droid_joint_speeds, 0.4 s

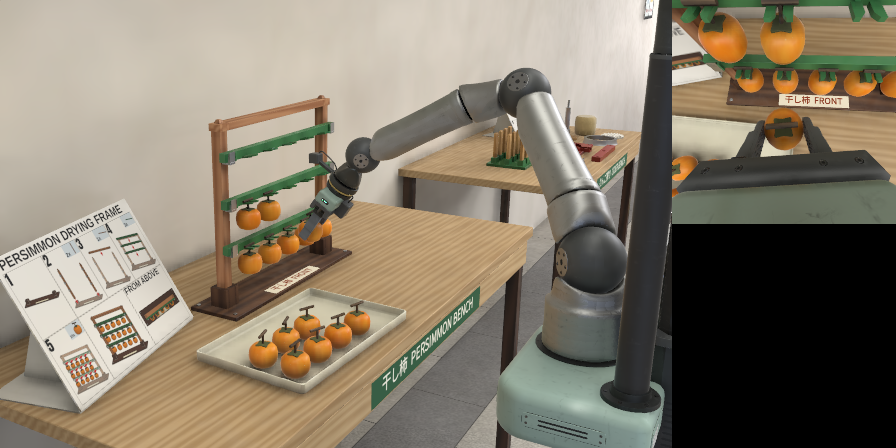R joints 53 46 55 95 -52 28 15, 690 -130 172, 56 8 -82, 13 -99 0, 52. Torso joints 502. Base. Camera -226 1328 714, 48 -83 -29, -86 -50 0

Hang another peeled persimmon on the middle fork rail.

[-0.17, 0.24, -0.01, -0.80, 0.16, 0.47, -0.23, 0.55, 0.000, 0.000, 0.000, 0.000]
